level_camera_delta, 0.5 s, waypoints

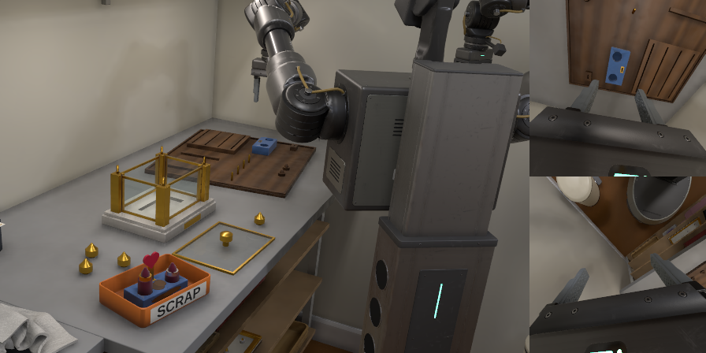R 587 340 1699, 0 100 0, -78 0 -62, 110. L 48 452 1891, -1 100 1, -96 -1 27, 65. Base. Camera 1423, 3 35 94, 100 -8 0

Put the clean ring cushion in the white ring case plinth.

R500500500 L512570506499502500500 B500500500
